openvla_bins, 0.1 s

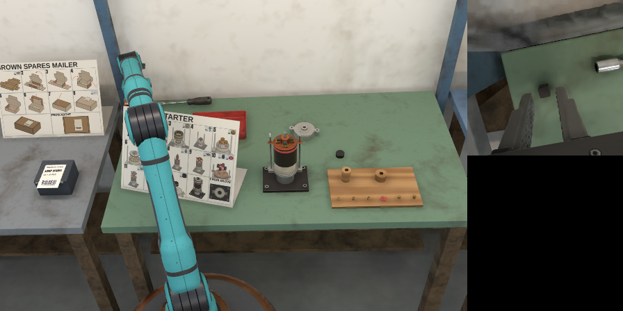R -385 -222 2266, 7 60 80, 100 -5 -5, 26. Base. Camera 1391, -7 -73 -68

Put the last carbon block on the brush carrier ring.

128 129 129 128 128 128 60 128 128 128
